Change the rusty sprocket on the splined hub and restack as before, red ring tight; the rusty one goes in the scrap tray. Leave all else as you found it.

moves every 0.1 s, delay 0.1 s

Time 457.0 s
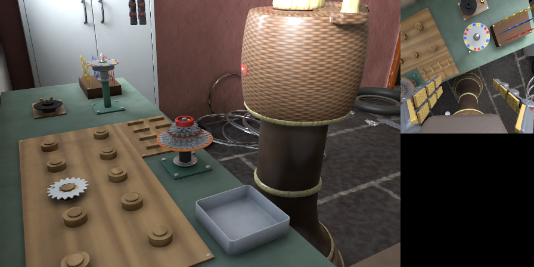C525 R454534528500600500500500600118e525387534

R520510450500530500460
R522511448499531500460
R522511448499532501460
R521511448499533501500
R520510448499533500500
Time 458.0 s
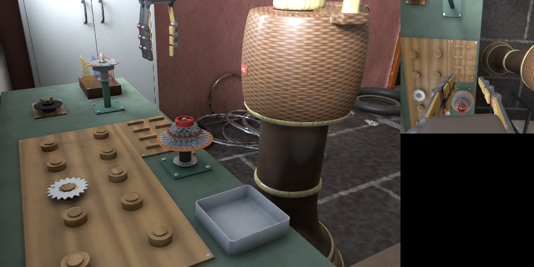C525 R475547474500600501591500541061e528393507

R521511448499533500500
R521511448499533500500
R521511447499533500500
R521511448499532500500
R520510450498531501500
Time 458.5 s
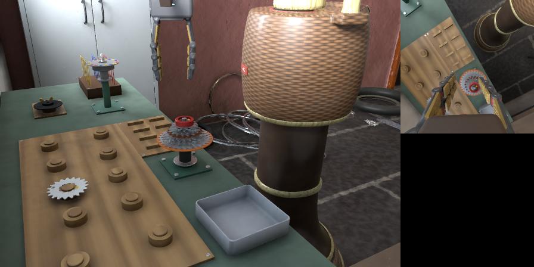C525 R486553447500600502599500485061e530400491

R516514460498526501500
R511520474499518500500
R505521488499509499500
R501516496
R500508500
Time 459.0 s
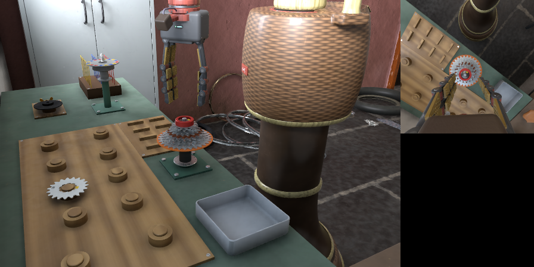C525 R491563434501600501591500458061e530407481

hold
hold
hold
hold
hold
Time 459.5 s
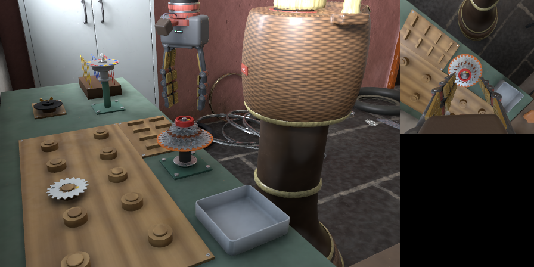C525 R491564434500600500591500458061e530408480

hold
hold
R501496503
hold
hold
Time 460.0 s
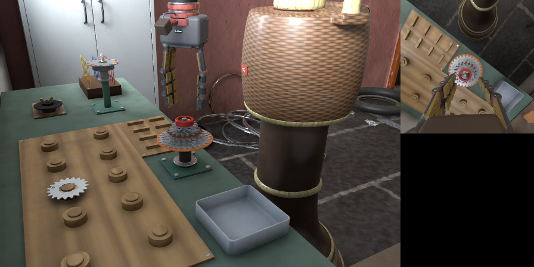C525 R491564435500600500591500458061e530408480

hold
hold
R500503503500500501493
R499509506
R499517507
R498520506
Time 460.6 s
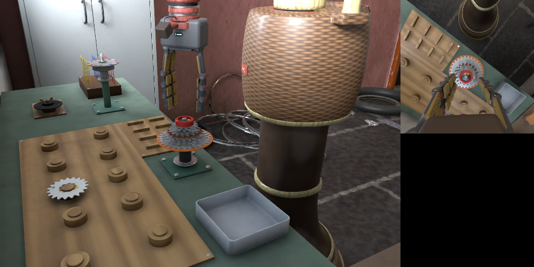C525 R490566436500600500591500458060e529409480

R500517504
R501511503
R501503501
hold
R501498501
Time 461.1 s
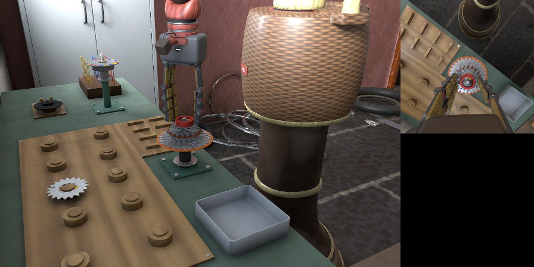C525 R490573437500600500591500458054e526414478

R501499501500501500478
hold
hold
hold
hold
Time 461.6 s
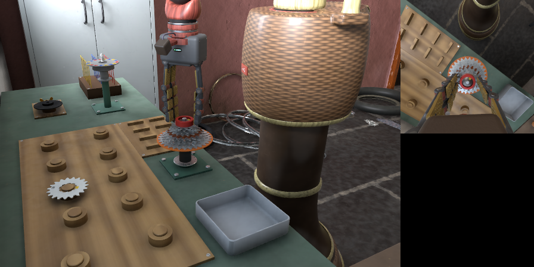C525 R490574437500600500591500457047e526414478

hold
hold
hold
hold
hold
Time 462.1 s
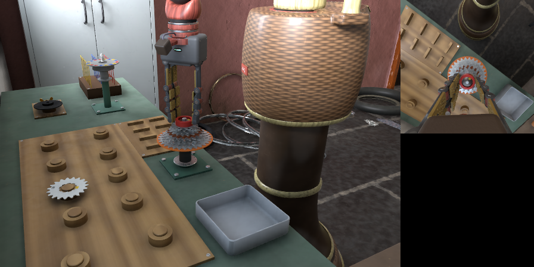C525 R490573437500600500591500457042e526414478

hold
hold
R500498501500475500500
R500498501500451500500
R500498501500438500500
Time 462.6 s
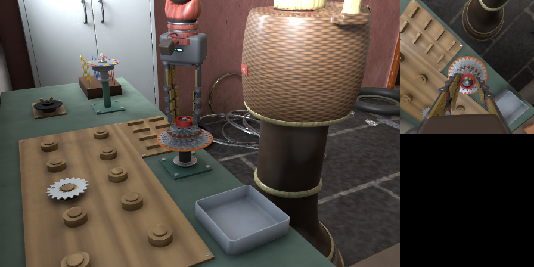C525 R490573437500600500599500488042e526414478

R501498501500438500500
R501498501500438500500
R501498501500438499500
R502498502500438499500
R502498502500438500500
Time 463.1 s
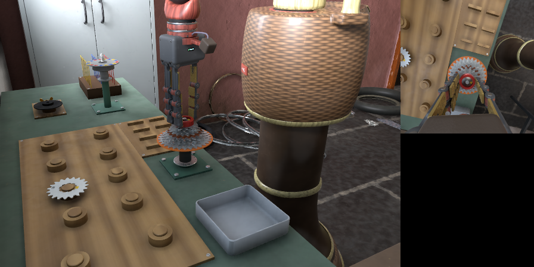C525 R489573437500600500556500583042e526414478

R503498502501438500500
R503498503501438500500
R503498503501438499500
R503498503501438499500
R503498504501438499500
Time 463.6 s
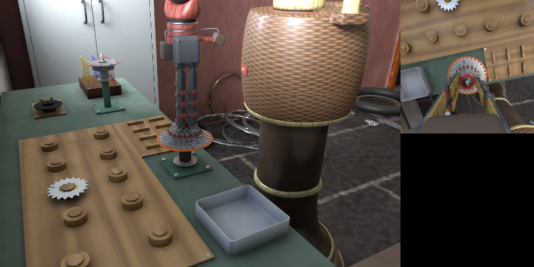C525 R489573436499600499452500588042e526414478

R503498504501438500500
R503498505501438500500
R502498505502438500500
R502498505502439500500
R502498505501439500500
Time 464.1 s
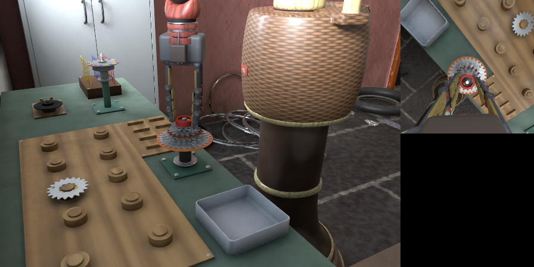C525 R490573436500600499400500497042e526414478

R501498505501438500500
R501498505501438501500
R500498505501438501500
R500498505501438501500
R500498504501438501500
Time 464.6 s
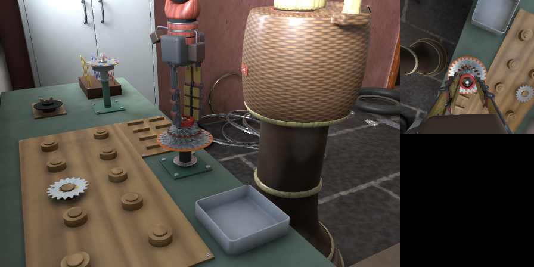C525 R490573436501600499457500410042e526414478

R499498504501438501500
R499498504500438501500
R499498503500443501500
R499498503500463501500
R499498503500485501500
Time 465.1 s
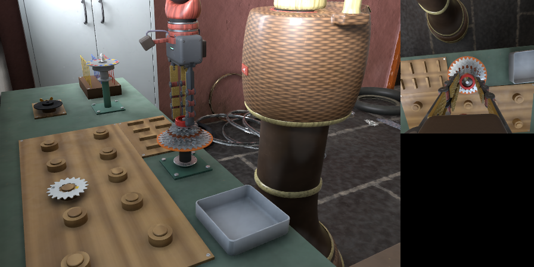C525 R490573437500600500549500413042e526414478

hold
hold
R499498502500500501512
hold
hold
hold
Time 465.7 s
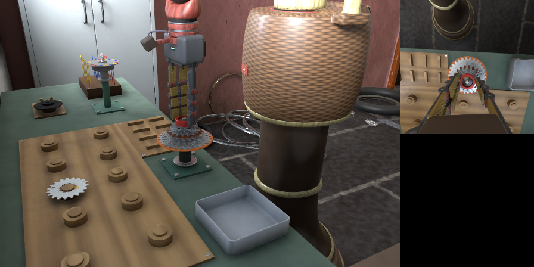C525 R490573437500600500552500415042e526414478

hold
hold
hold
R501498502500501500500
R502498501500505500500
R502498501500525500500
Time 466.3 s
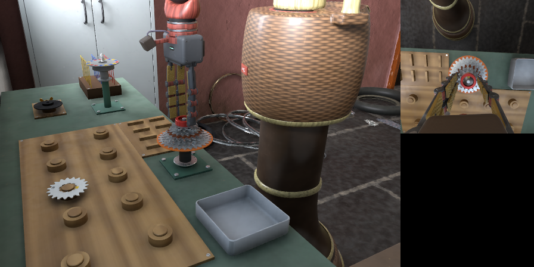C525 R490573437500600500552500414054e526414478

R501498501500547500500
R500498501500559500500
R500498501500561500500
R501498501500562500500
R501498501500562501500
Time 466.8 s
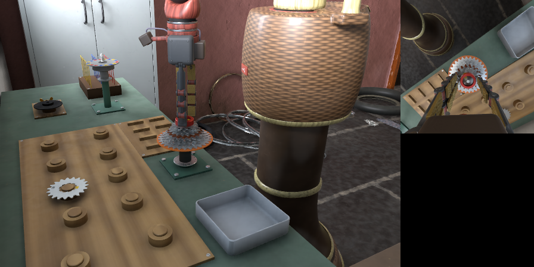C525 R490573437500600500468500405054e526414478

R501498501500562501500
R501498501500562500500
R501498501500561500500
R500498502500561500500
R501499502500562500500
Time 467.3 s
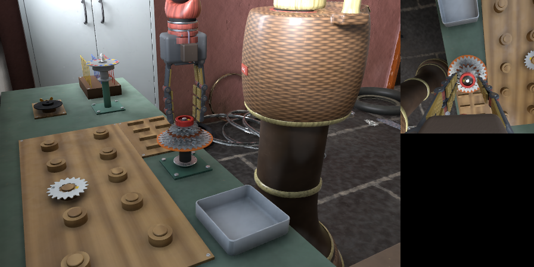C525 R490573437500600500403500474054e526414478

R501499501500562500500
R501498501500562500500
R501498501500562501500
R501498502500562501500
R501498501499561500500
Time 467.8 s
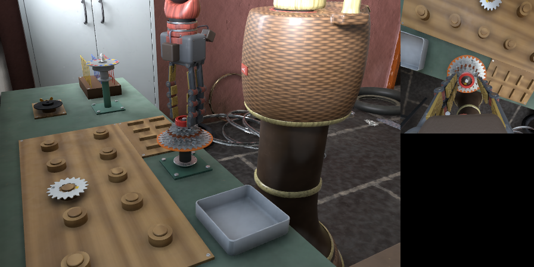C525 R490573437500600501442499581054e526414478

R501498501499561500500
R501498501500562500500
R501498501500562500500
R501498501500562500500
R501498502500561500500
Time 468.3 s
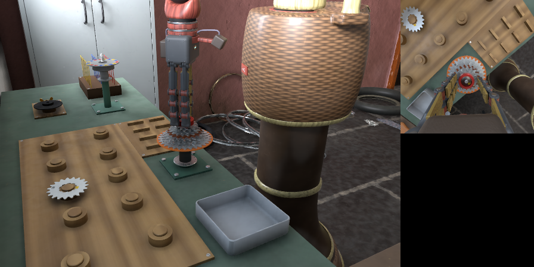C525 R490573437500600500545500589054e526414478

R501498502500561501500
R501498501500562501500
R501499501500562500500
R501498501499562500500
R501498501499557501478
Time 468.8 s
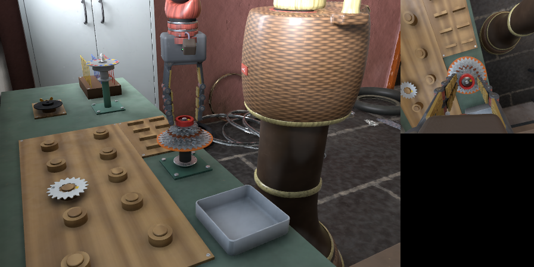C525 R490573437500600500600500501054e526414478

R501498501500537501500
R501498501500515500500
hold
hold
hold
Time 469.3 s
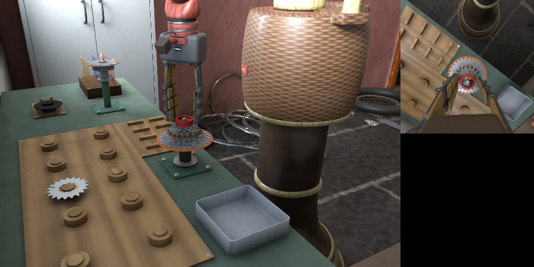C525 R490573437500600500591500458044e526414478

hold
hold
hold
hold
R500498502500496500500
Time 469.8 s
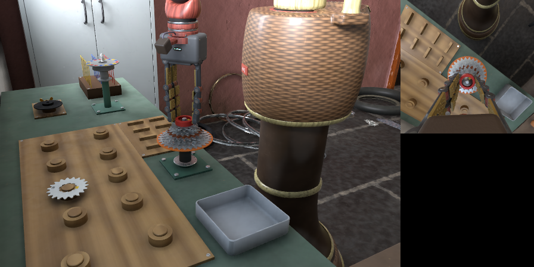C525 R490573437500600500591500458042e526414479

R500498502500476500500
R500498501500453500500
R500498501500441500500
R501498501500438500500
R501498501500438500500
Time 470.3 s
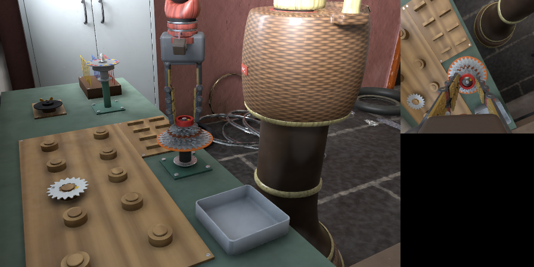C525 R490573437500600500598500521042e526414479

R501498502500438500500
R502498502500438500500
R502498502500438500500
R502498502500438500500
R503498503501438500500
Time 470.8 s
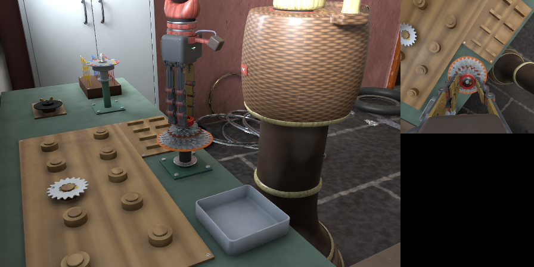C525 R489573437499600500536500593042e527414479

R503498503501438500500
R503498503501438499500
R503498504501438499500
R502498504501438499500
R502498504501439500500
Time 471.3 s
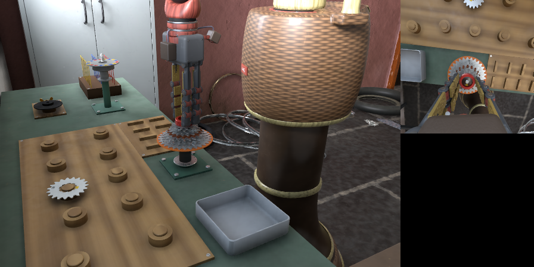C525 R490573436499600499426500567042e527414479

R502498504501439500500
R502498504501438500500
R502498504501438500500
R501498504501438500500
R501498505501438500500
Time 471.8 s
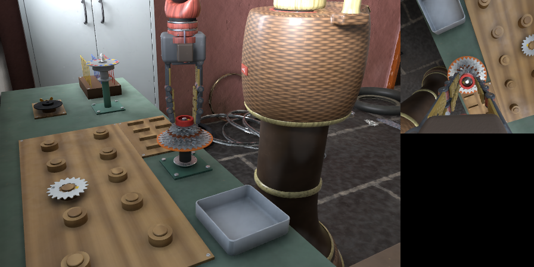C525 R490573436500600499406500465042e526414479

R501498504501438501500
R501498504501438501500
R500498504501438501500
R500498504501438500500
R500498504501438500500
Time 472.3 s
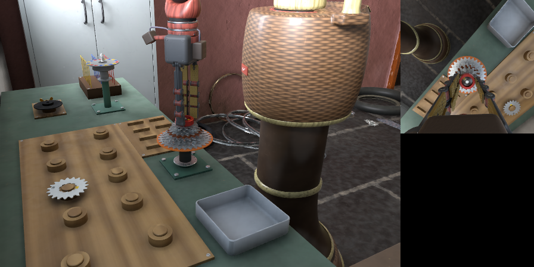C525 R490573436500600500488500401042e526414479

R500498504500442501500
R500498503500463501500
R500498503501485500500
hold
hold
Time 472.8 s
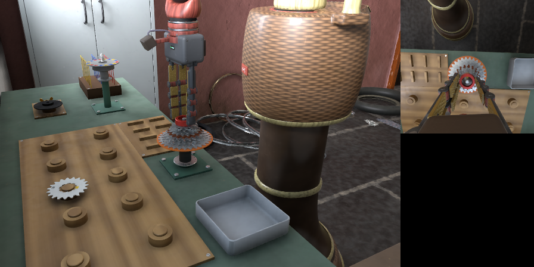C525 R490573436501600500552500415042e526414479

R500498503500501501512
hold
hold
hold
hold
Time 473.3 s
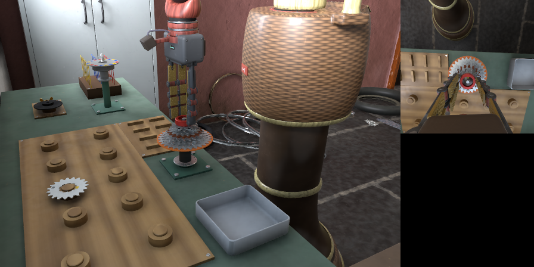C525 R490573437500600500552500414049e526414479

hold
R501499500500504500500
R501498501500524500500
R501498502500546500500
R501498502500559500500
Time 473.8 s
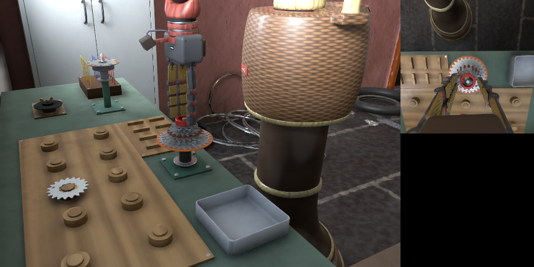C525 R490573437500600500540500408054e526414479

R501499501500562500500
R500498501500562501500
R501498501500562501500
R501498501500562500500
R501498501500561500500
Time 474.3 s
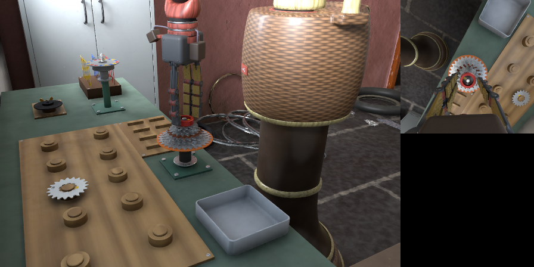C525 R490573437500600500439500421054e527414479

R500498501500561500500
R501498501500562501500
R501498501500562501500
R501498501499562500500
R501498501499562500500
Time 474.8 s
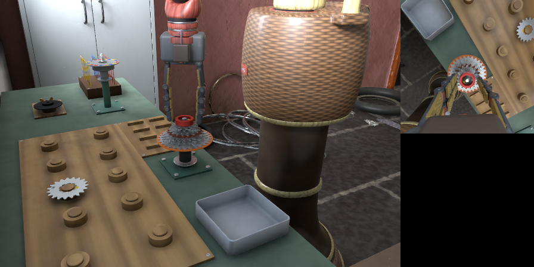C525 R490573437500600500404500528054e527414479

R501498502500562500500
R501498502500561500500
R501499501500561500500
R501499501500562500500
R501498501500562500500
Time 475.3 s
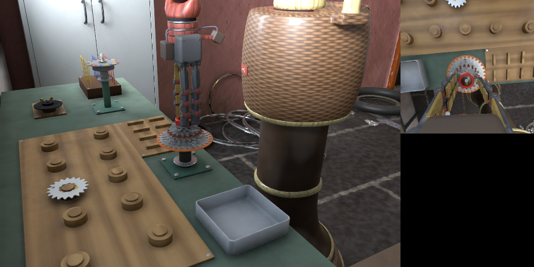C525 R490573437500600500481500598054e527414479

R500498501500562501500
R501498501500561501500
R501498501499561500500
R501498501499562500500
R501498502500562500500
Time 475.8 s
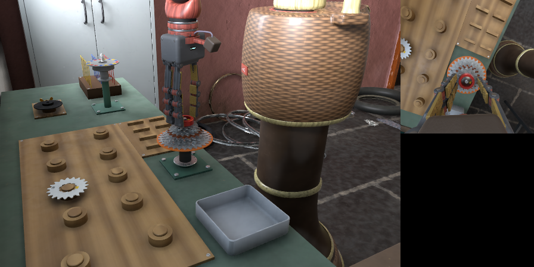C525 R490573437500600500571500570054e527414479

R501498502500562500500
R501498501500561501500
R501498501500557501478
R501499501500537500500
R501498501500516500500
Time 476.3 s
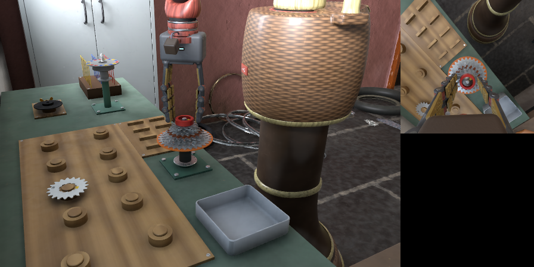C525 R490573437500600500596500471054e527414479

hold
hold
hold
hold
hold
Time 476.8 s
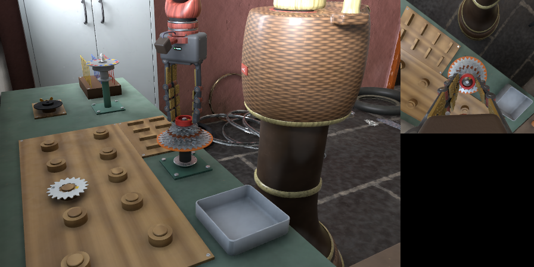C525 R490573437500600501590500457043e527414479

hold
hold
R500499501500495500500
R500499501500475500500
R500499501500453500500
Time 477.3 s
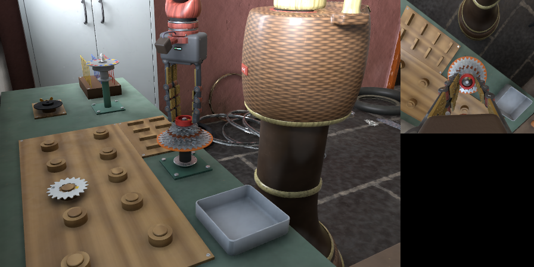C525 R490573437500600501593500462042e527414479

R500499501500441500500
R500499501500439500500
R501499501500438499500
R501499501500438499500
R502499501500438499500
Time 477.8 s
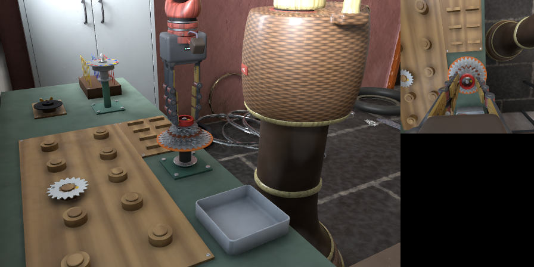C525 R490573437499600500580500561042e527414479

R502499502500438499500
R502499502500438499500
R503499502501438499500
R503499503501438500500
R503499503501438500500
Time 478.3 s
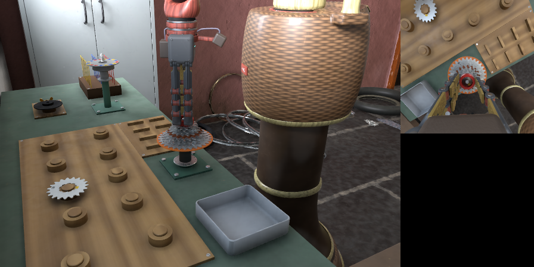C525 R489573436500600500493500600042e527414479

R503499504501438500500
R503499504501439499500
R503499504502439500500
R503499505502438500500
R502499505501438500500
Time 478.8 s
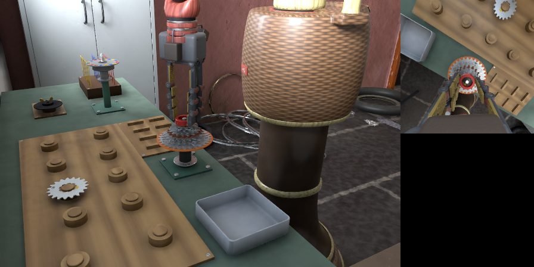C525 R490573436500600499408500540042e527414479

R502499505501438500500
R501499505501438500500
R501498505501438501500
R501498505501438501500
R500498505501438501500
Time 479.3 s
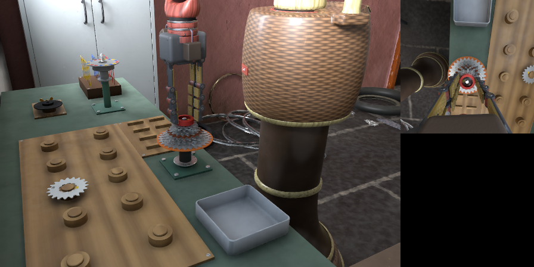C525 R490573436500600499423500437042e527414479

R500498505501439501500
R500498504501439501500
R499498504501438501500
R499498504501442501500
R499498503501463501500
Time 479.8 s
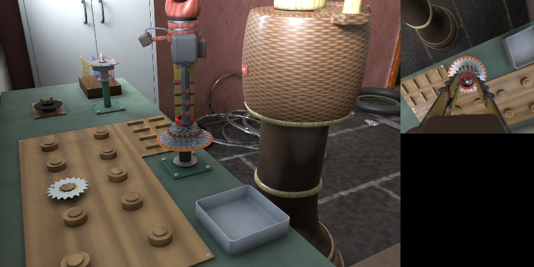C525 R490573436500600500521499402042e527414479

R499498503501485501500
hold
hold
R499499503500500501512
hold
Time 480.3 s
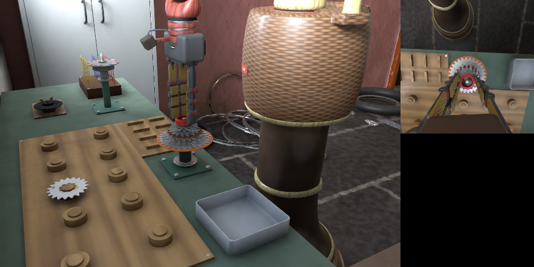C525 R490573436500600500552500415042e527414479

hold
R499498503501501500500
hold
R500498501
R502498500500504501500
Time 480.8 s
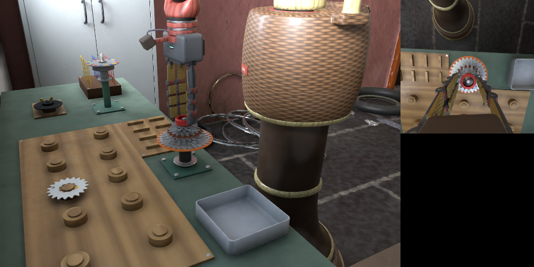C525 R489573437500600500552500415054e526414479

R502498500500525501500
R502498501500547500500
R501498501500559500500
R500499502500561500500
R500498501500562501500
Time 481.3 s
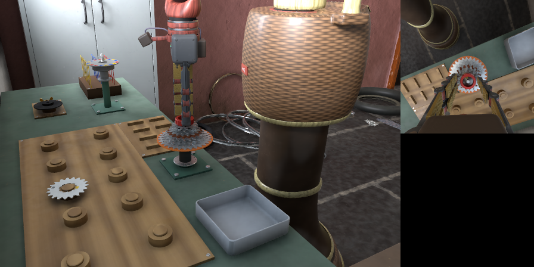C525 R490573437500600500489500401054e527414479

R501498501500562501500
R501498501500562500500
R501499502499562500500
R500498501500562500500
R501498501500561500500
